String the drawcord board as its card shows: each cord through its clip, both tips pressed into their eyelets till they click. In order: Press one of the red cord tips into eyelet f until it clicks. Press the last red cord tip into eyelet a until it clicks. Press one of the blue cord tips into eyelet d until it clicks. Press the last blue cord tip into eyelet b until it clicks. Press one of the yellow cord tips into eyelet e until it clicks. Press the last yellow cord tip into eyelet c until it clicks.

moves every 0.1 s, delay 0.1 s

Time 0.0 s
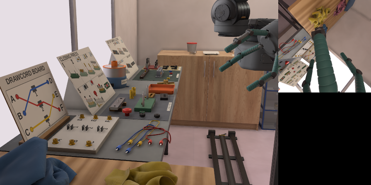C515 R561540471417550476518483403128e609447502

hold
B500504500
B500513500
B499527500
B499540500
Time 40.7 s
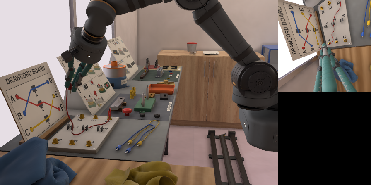C515 R438559501459581542590529532015e525490466

R466528523
R470530519
R479529508
R487528497500499502500
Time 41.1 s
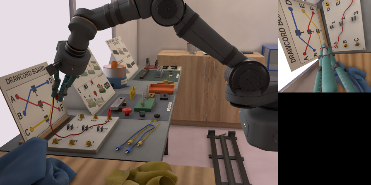C515 R425572509460581542590529531015e512501472

R496527486e496516489
R503528481
R507526479
R508525481
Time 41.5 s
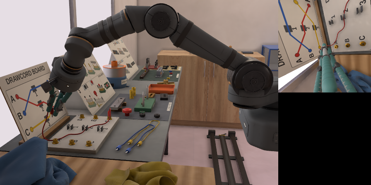C515 R424584504458580542590530532015e512507467

R506522487
R504520493
R502516497
R501512499
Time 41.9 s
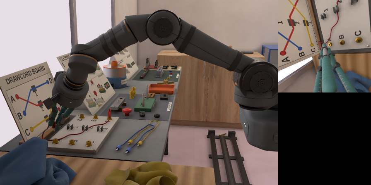C515 R426593499458580542590530532015e512511464

hold
R500501500
hold
hold
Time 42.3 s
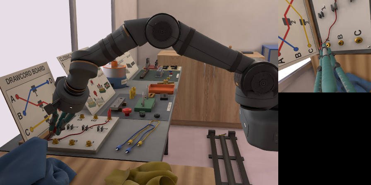C515 R426595499458580542590530532015e511512464

hold
hold
R500502501500500501500
R500504501
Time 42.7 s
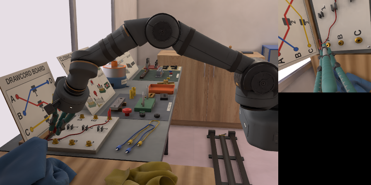C515 R426595499458580542590530532015e512512464

R500506500499500501500
R499507499
R500507500500500500500
R500507500
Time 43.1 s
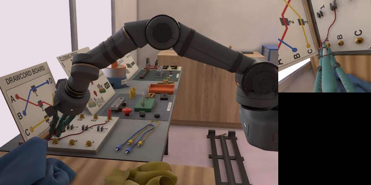C515 R426598499457580541589532532015e511513464

R500507500
R501508500
R501509499
R501509499
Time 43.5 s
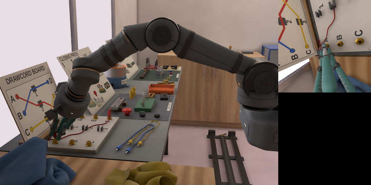C515 R426600499456580542589532532015e511515464

R501511499
R501513499
R501513499
R502512499
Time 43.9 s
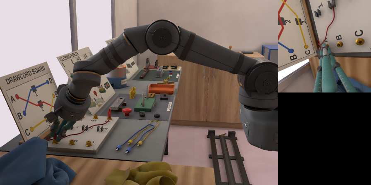C515 R426601499456579542589533532015e511516463

R502513499
R502515499
hold
hold
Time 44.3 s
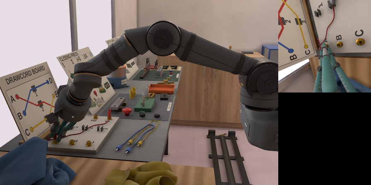C515 R426601499455578543588533533015e511517463

R502510499
R502505499
R502501499
R502498499
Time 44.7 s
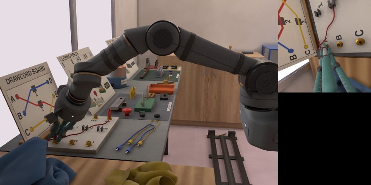C515 R426601499456579542589532532015e511515464

R502497499
hold
hold
R502496498500500500510
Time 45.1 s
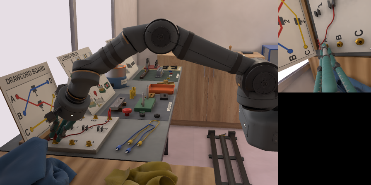C515 R426601499457580541589532532015e511515464

R503495498
R504492496
R504492496
R504490496
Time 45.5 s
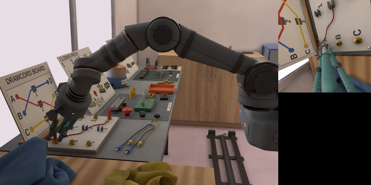C515 R427599497456580541589532532025e513513463

R505487496
R503490497
hold
hold
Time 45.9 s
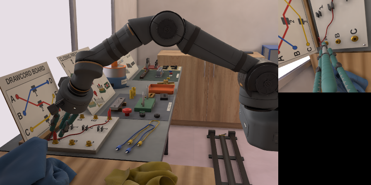C515 R429595496457580541589532532025e514510462

hold
R505490502496503499500
R510480503491505498500
R514472504487507497500
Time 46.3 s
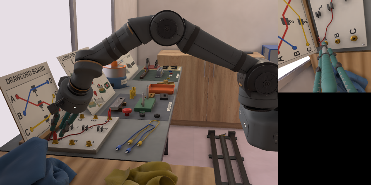C515 R430592497459582539590532528025e515506464

R517471504485508497500
R519475504483508496500
R521482505483509496500
R523491506483509496500
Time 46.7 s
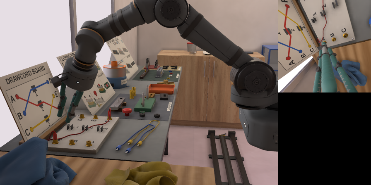C515 R438581498467591524594532510025e519495473

R524497505483508496500
R525499506483509496500
R525500507483509496500
R526500507483509496500
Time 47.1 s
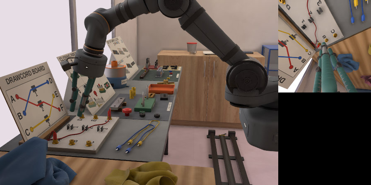C515 R448579501474596505596527490025e523491482

R526500506483509496500
R525499506483508496500
R525499506483508496500
R525499506483509496500
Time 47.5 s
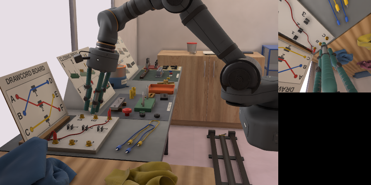C515 R459579503478596484595517472025e526488492

R525500506483509496500
R524501506483509496500
R523503506483508496500
R521508505483508496500
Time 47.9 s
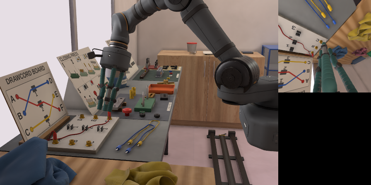C515 R469578506480591463590503457025e529488503

R519513504484508496500
R517519504484509496500
R515523503484509496500
R514525503483508496500
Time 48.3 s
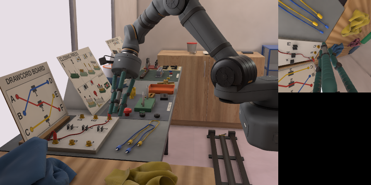C515 R477585508479581445584486447025e528494516

R513525503484508496500
R513525503484509497500
R513524503485508497500
R511519503488507497500
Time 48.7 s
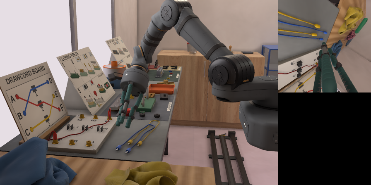C515 R483595509475566429575468443025e527505531

R507514502492505498500e502519516
R504507500496503499500e502511507
Re501505500
R500500500500500500500
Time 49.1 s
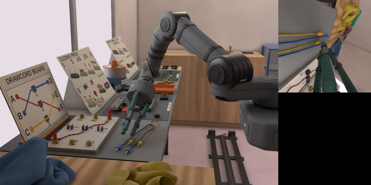C515 R485600510471559424571459442025e527511535

R500500500
R499500499
R495502492
R490505484
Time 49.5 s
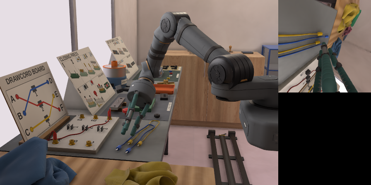C515 R485600510471559424571460442025e527511534

R488507480
R488508481
R491508485
R494508490
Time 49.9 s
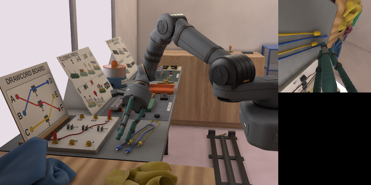C515 R480604501472559424571459442025e523513530

R496509492500501500500
R498509494
R499507496
R499504499
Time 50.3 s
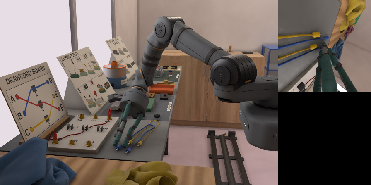C515 R479607498471559424570459442025e522515529

R499503500501500500475
hold
hold
hold
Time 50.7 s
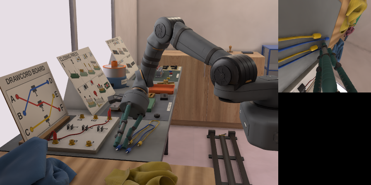C515 R479608498471559425570459441017e522515528

hold
hold
hold
hold
